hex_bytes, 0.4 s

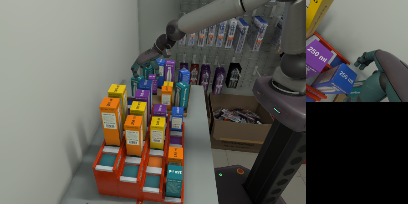R -23 433 786, 2 99 15, -100 1 9, 72, tips 15 2 124, 24 90 125, 6 90 125, -10 40 62, -22 40 55. Base. Camera 721, 1 59 81, 100 -1 0

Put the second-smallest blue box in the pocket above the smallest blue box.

3F15B290980D8086BB4078008008008008008008008008008027F081E7FD805833800800800
